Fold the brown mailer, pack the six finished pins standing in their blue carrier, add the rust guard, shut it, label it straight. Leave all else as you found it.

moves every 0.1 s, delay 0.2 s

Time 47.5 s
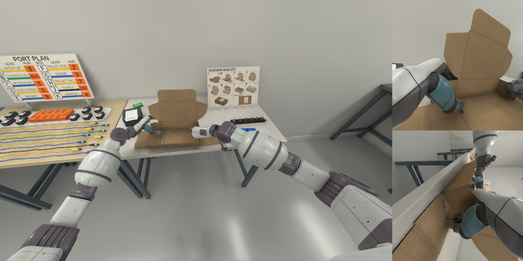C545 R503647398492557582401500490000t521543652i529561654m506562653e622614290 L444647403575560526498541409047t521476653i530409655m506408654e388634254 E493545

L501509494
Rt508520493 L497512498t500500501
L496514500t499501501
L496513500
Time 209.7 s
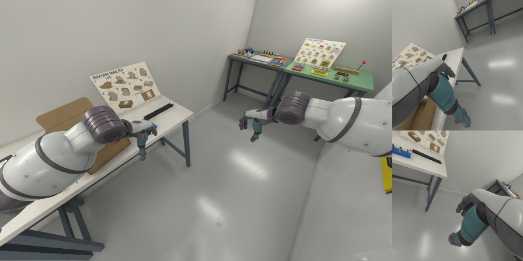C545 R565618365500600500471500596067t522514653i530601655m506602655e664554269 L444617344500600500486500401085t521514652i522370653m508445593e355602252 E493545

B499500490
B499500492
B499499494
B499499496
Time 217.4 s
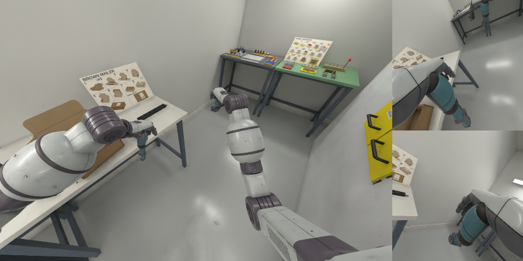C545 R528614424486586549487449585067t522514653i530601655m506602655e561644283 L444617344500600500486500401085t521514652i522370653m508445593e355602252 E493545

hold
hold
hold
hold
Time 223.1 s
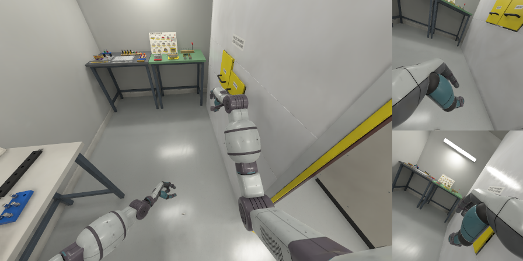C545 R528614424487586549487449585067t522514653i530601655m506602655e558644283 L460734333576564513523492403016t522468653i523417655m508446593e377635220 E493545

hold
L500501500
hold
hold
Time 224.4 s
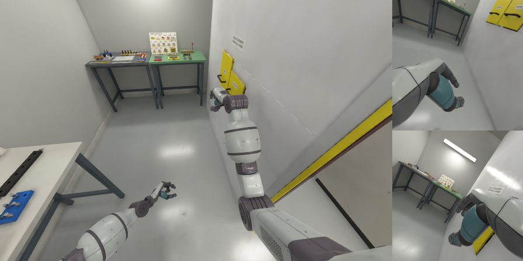C545 R528614424487586549487449585067t522514653i530601655m506602655e558645283 L460734334576564512523492403017t522468653i523416655m508446593e383641213 E493545

Le535519476
Le533517479
hold
Le508504496
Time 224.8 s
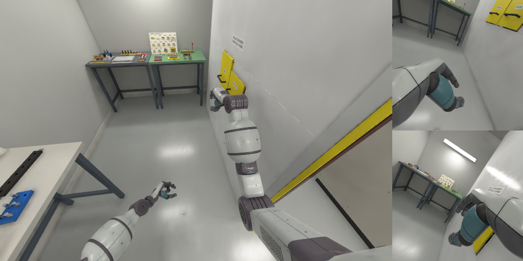C545 R528614424486586549487449585067t522514653i530601655m506602655e558644283 L460734334576564512522492403017t522468653i523416655m508446593e396648204 E493545

L499500500500500500500
hold
L500500500
R500501500 L500501500
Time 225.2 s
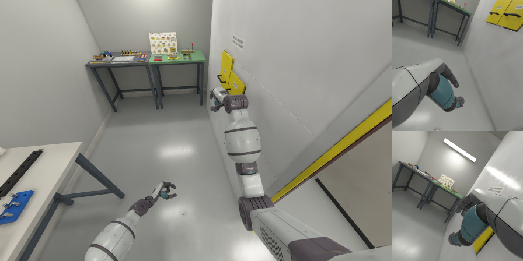C545 R528614424487586549487449585067t522514653i530601655m506602655e558644283 L460734333576564512523492403017t522468653i523416655m508446593e398649203 E493545

R500505500 L500504499
R500510500e503508500 L501508497499500500500e502507498
R500515499499500500500e505515502 L501513497e501513497
R500519499e505520503 L501517497e500518497
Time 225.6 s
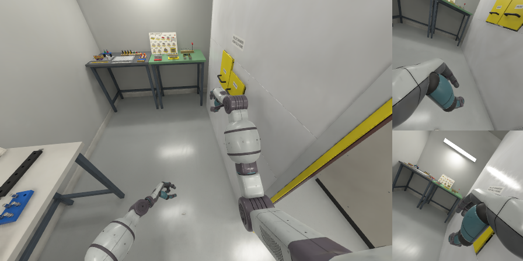C545 R527615424487586550487449585067t522514653i530601655m506602655e559645282 L460735333576564512523492403017t522468653i523416655m508446593e398649203 E493545

R500516500e503521504 L500516500e500519498
R500519500e503524503 L500519500e500521498
R501524500e504527503 L500523500e500524499
R501525500500500500500e504527502 L499525501e500525501
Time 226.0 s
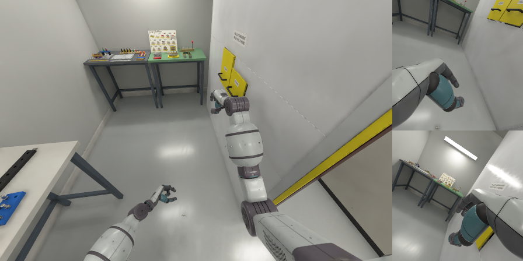C545 R528615419487586548487450586067t522514653i530601655m506602655e561645278 L461734327576564511522491403017t522468653i523416655m508446593e399648197 E493545

R500527500e503527501 L500527500e500524502
R499522500e502525502 L500523501e500523501
R499521500e502524502 L500522500e500522500
R500520500e502523502 L500520501e500522500
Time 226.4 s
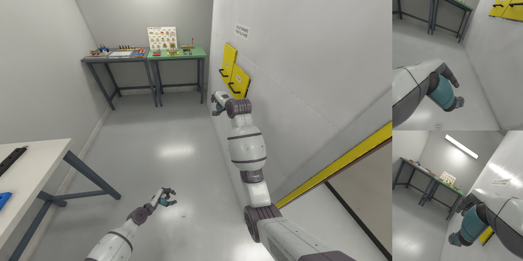C545 R529614414487587548487450586067t522514653i530601655m506602655e563645274 L461734322576564511522491403017t522468653i523416655m508446593e400647193 E493545

R500521500e502523502 L500521501e500522500
R500521500e502523502 L500521501e500522500
R500520500e501523502 L500520500e499521500
R500520501e501522502 L500520501e499521500
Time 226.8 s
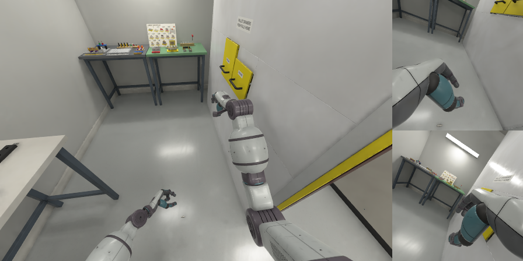C545 R529613411487587548487450586067t522514653i530601655m506602655e564645272 L462732319576564512522491403017t522468653i523416655m508446593e400646190 E493545

R500521501e502522501 L499522501e500521501
R500522500e502522500 L500522500e500521501
R500520500e502522500 L500521500e500520500
R500519500e501521501 L500520500e500520500
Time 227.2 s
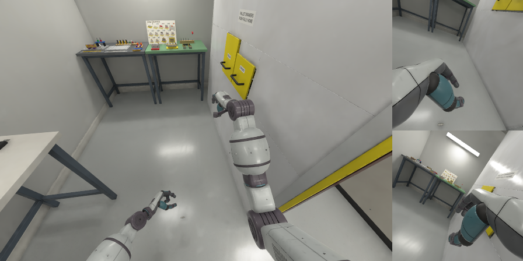C545 R529612409487587548487450586067t522514653i530601655m506602655e565644271 L462732317576564512522491403017t522468653i523416655m508446593e400645188 E493545

R500521500e502522500 L500522501e500520501
R500522500e502522500 L500522501e500521501
R500522500e502522500 L500521501e500521501
R500520501e501522501 L500520500e500520500
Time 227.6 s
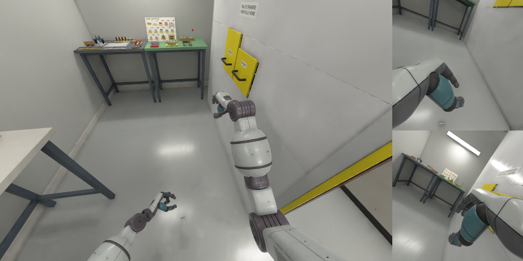C545 R530612407487587548487450586067t522514653i530601655m506602655e566644269 L462732316576564512522491403017t522468653i523416655m508446593e400644186 E493545

R500522500e501522500 L500522500e500520501
R500522500e501522500 L500522500e500520501
R500522500e502522500 L500522500e500520501
R500521501e502522501 L499520500e500520500
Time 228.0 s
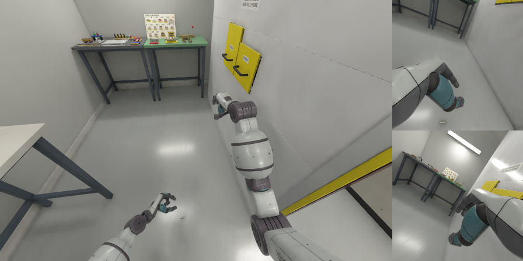C545 R530612405487587548487450586067t522514653i530601655m506602655e566644267 L462731313576564512522491403017t522468653i523416655m508446593e401644184 E493545

R500522501e501523500 L499522500e500521501
R500522500e501523501 L500522501e499521501
R500522500e502524501 L501523500e499521501
R500522500e502524501 L500522500e499521501
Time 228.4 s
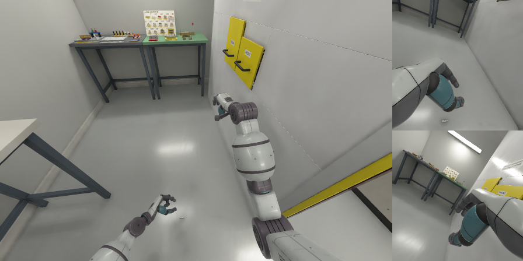C545 R530611403487586548487450586067t522514653i530601655m506602655e567644265 L463731311576564512522491403017t522468653i523416655m508446593e401643182 E493545

R500521500e501524502 L500521500e499521500
R500522500e501524501 L500522501e499522501
R500522501e502524502 L500522500e499522501
R500522501e502524502 L499521500e499522500
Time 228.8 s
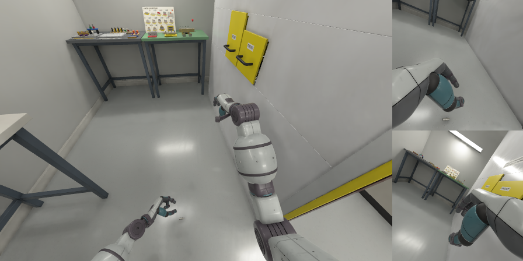C545 R531610400487586548487450586067t522514653i530601655m506602655e568644263 L463730308576564512522491403017t522468653i523416655m508446593e401642180 E493545

R500521500e502525502 L499521500e498522500
R500522500e502526502 L500522501e498522501
R500521500e502525503 L501521501e498522501
R500520500e502525503 L500521501e498522500
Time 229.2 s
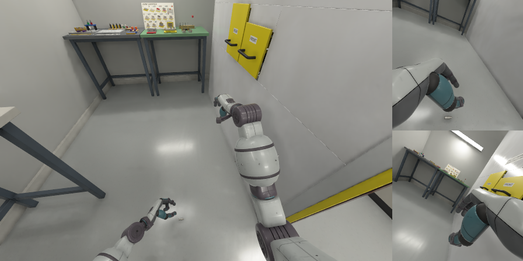C545 R531609397487586548487450586067t522514653i530601655m506602655e569644261 L463729305576564512522491403017t522468653i523416655m508446593e401640177 E493545

R500519500501500500500e503525504 L500521500e498522500
R500519500e503525504 L500520500e498522499
R500517500e502524506 L500517501e498521498
R500513500e502522508 L499513501e498520498
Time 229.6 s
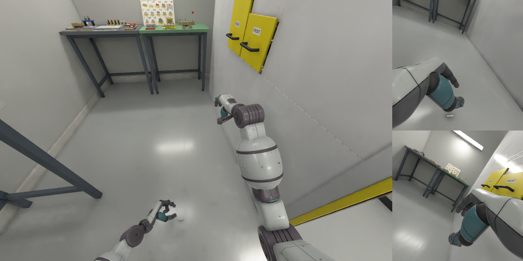C545 R531607393487586549487449585067t522514653i530601655m506602655e571643259 L464727302576564512522491403017t522468653i523416655m508446593e400639173 E493545

R500510500e502516506 L499510501e497515499
R500506500e502509503 L500507501e497508500
R500502500e502503501 Le498503501
hold
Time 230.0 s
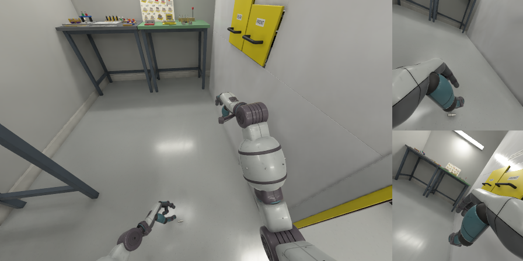C545 R532603391487586549487449585067t522514653i530601655m506602655e572642258 L464723300576564512522491403017t522468653i523416655m508446593e400637170 E493545

hold
L503521495501499500500
L506541491t500497500i500503500e504505512
L507552488t500495499i500506499m500500499e522512509
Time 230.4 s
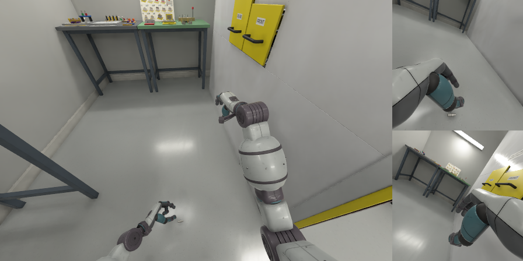C545 R532603391487586549487449585067t522514653i530601655m506602655e572642259 L464723300576564512522492403017t522468653i523416655m508446593e399637170 E493545

L507550489500499500500t500500501i500501500e543519501
L506547490t500501500i500501500e551519499
L505542492500499500500t500492498i501508498m500500498e546516504
L503534497t500499500i500499500m500500501
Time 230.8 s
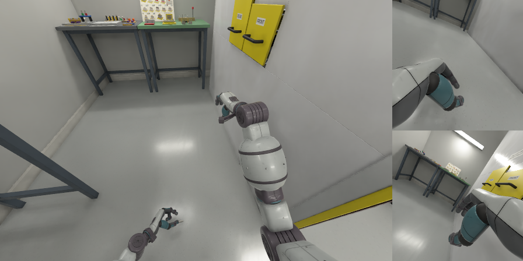C545 R532603391487586549487449585067t522514653i530601655m506602655e572642259 L467746295576563513524492403014t522467653i523419654m508446592e414644173 E493545

L501527499t500496500i500502500m500500501
L500516500t500503501i499495501
hold
L500501500
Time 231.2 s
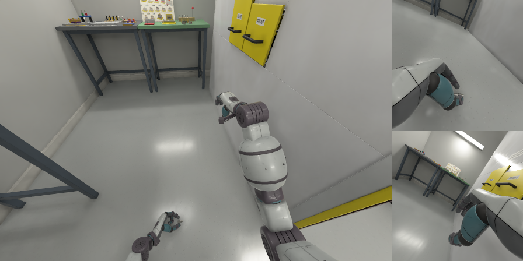C545 R532603391487586549487449585067t522514653i530601655m506602655e572642259 L468757294576563514524492403009t522463653i523421654m509446593e426648177 E493545

hold
hold
hold
hold
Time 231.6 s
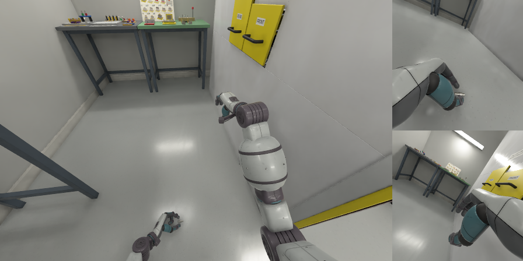C545 R532603391487586549487449585067t522514653i530601655m506602655e572642259 L468757294576564514524492403012t521465653i523419654m509446593e426648177 E493545

L499501501
hold
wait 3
L501502500
L501504500
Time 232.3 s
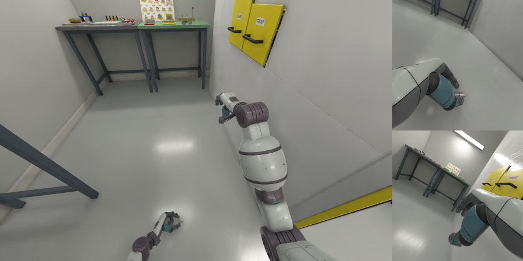C545 R532603391487586549487449585067t522514653i530601655m506602655e572642259 L468757294576564514524492403012t521465653i523419654m509446593e426648177 E493545

L501505500
L500504500
L500504500
L500504500
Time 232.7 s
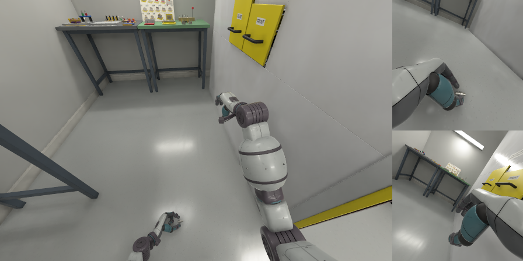C545 R532603391487586549487449585067t522514653i530601655m506602655e572642259 L468759294576564514524492403012t522465653i523419654m509446593e427649178 E493545

L500504500
L500503500
L500500500i500499501
hold
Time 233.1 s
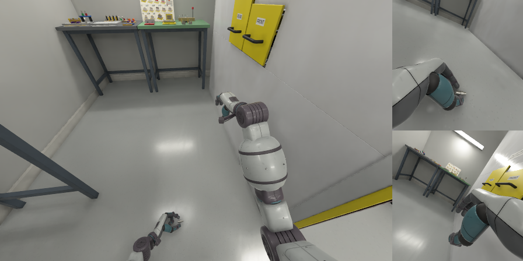C545 R532603391487586549487449585067t522514653i530601655m506602655e572642259 L468760294576563514524492403011t521465653i523420654m509446593e428649179 E493545

hold
L500500500
Li499498500
hold
L500500500502502501500
L500501500507506502500
